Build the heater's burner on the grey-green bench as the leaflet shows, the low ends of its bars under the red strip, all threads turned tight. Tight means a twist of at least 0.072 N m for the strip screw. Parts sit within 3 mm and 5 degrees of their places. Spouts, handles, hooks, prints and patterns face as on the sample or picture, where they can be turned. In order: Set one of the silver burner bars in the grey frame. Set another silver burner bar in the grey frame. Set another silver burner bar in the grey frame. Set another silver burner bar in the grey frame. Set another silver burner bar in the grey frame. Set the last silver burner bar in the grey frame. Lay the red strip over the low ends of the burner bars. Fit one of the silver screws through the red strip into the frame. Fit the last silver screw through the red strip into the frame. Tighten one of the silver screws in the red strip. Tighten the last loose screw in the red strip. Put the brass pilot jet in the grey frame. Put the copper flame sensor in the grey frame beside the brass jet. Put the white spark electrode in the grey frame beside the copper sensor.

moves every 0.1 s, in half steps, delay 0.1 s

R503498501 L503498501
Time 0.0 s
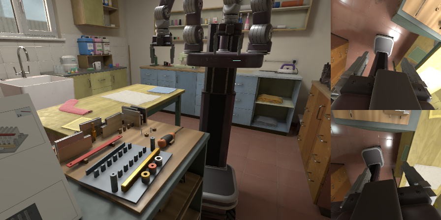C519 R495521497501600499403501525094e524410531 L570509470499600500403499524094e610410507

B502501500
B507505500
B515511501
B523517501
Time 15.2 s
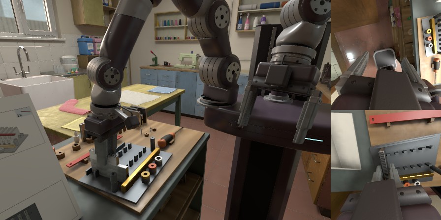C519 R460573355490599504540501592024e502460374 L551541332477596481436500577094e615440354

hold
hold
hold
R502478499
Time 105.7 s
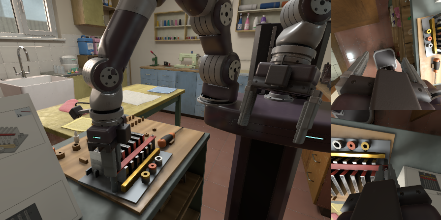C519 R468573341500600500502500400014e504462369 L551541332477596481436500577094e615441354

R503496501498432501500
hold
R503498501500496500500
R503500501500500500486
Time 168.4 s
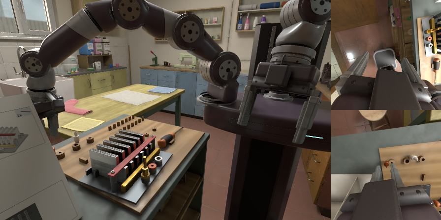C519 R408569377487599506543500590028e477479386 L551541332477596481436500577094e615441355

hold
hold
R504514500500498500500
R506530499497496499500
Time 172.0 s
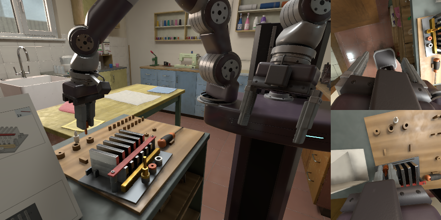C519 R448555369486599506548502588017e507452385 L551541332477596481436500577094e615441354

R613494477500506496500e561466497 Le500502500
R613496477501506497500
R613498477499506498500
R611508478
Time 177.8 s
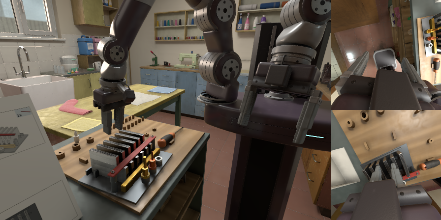C519 R454562380489599509564500577031e502453388 L551540332477595481436500577094e616441355

R403504558502508504500
R403506558502508504500
R403506558501508502500
R407508556501506502500
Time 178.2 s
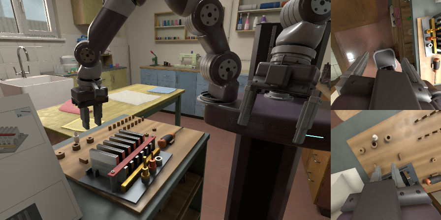C519 R434564391489599510568500573031e490461393 L551540332477595481436500577094e616441355

R415514550502506504500
R445524533
R473530517
R493520508501502502500
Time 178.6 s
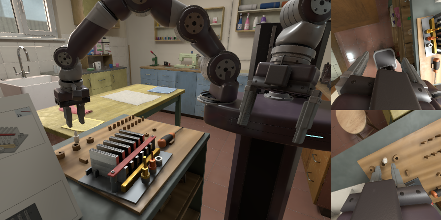C519 R419568399489599510570500571031e481470396 L551540332477595481436500577094e616441355

R501508502
hold
hold
hold
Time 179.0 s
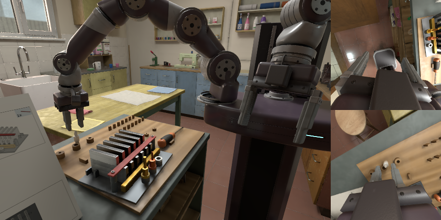C519 R418570400489599510571500571031e480471396 L551540332477596481436500577094e616441355

R501510497500498500500
R502526495
R503538496
R504540498498500501500
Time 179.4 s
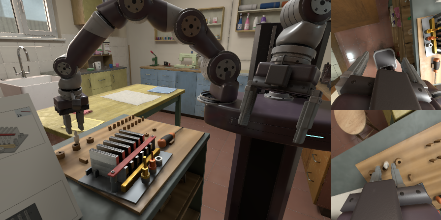C519 R418575399489599510570500571031e479474396 L551540332477596481436500577094e616441355

R502536499
R503530501
R503516501
hold
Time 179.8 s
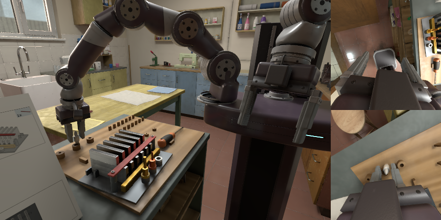C519 R418582399489599510570501571031e476478396 L551540332477596481436500577094e616441355

hold
R502496499500500500470
R502498499
hold
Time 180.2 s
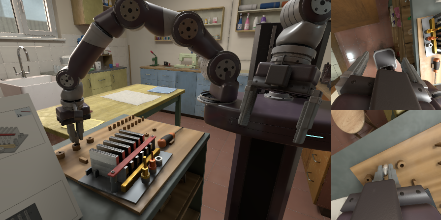C519 R418582399489599510570501571017e476478396 L551540332477596481436500577094e616441355

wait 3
R503478501
R503454501
R506424499
R513406496
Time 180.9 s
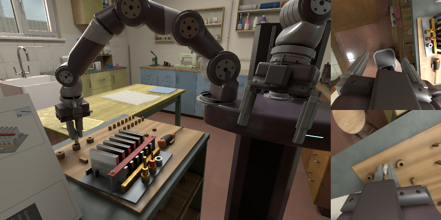C519 R418576399489599510570501571017e480472396 L551541332477596481436500577094e616441355

R536406487500502500500
R560420478502504499500
R583446469501504497500
R599472461499506498500
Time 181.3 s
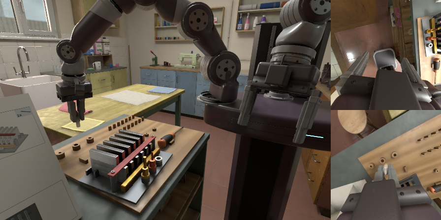C519 R427558396488599510571501570017e492459394 L551540332477596481436500577094e616441355

R607488460499506498500
R607492460499506498500
R606494458499506498500
R606496458499506498500
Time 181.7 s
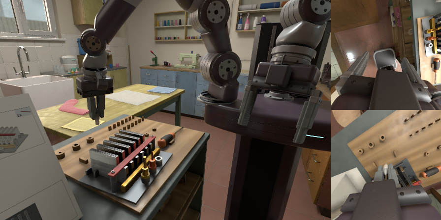C519 R446555389489599511574501567017e503451392 L551540332477596481436500577094e616441355

R606496458499506498500
R609494459499506498500
R609494459499506498500
R607498460499506498500
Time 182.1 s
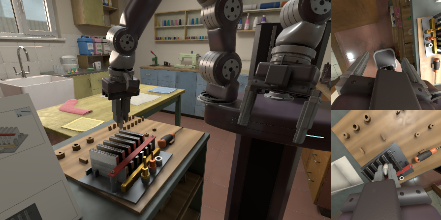C519 R471554379489599511577501564017e521445390 L551540332477596481436500577094e615441355

R603510460498506496500
R595526461498506496500
R570556471
R542578482497502499500e462530454
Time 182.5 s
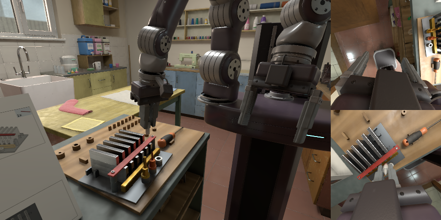C519 R491558371490599512580501560017e527445387 L551540332477595481436500577094e615441355

R522574491497502499500
R510554497
R504528500
hold
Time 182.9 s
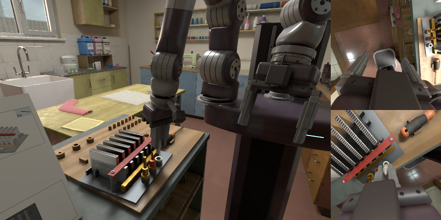C519 R494572369491599512580501559017e521451380 L551541332477596481436500577094e615441355

hold
hold
hold
R500500496
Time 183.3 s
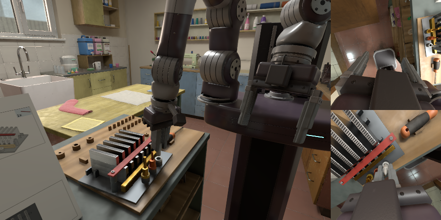C519 R494572369490599511580501559017e521451380 L551540332477595481436500577094e615441355

R499502494
R500508496
R502514499
R502518499
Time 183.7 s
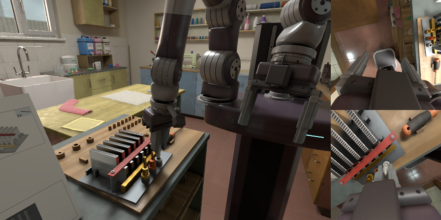C519 R494573369490599512580501559017e520452379 L551540332477595481436500577094e615441355

R503522501
R503524501
R503522501
R502512499
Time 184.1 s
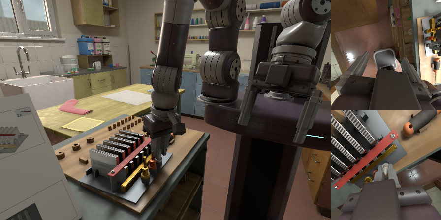C519 R494579369490599512580501559017e518457377 L551540332477596481436500577094e615441355

hold
hold
hold
R500500500499500498510
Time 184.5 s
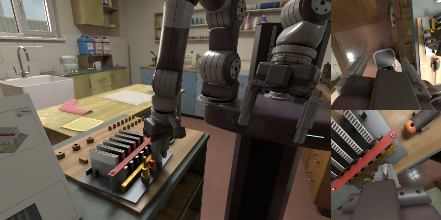C519 R494580369490599512580501559017e518457376 L551540332477595481436500577094e615441355

R500500500499500498508
hold
R503500501
hold
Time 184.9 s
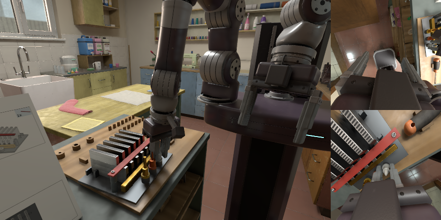C519 R494580369491599511580500559025e517457376 L551540332477596481436500577094e615441355

R502498499
hold
hold
hold
R501480502
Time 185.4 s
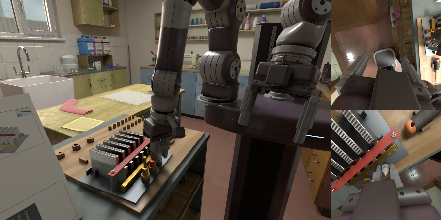C519 R494580369491599511580501559025e517457376 L551540332477596481436500577094e615441355

R501460502
R503436501500498500500
R502418499500494500540
R502406499497482495540
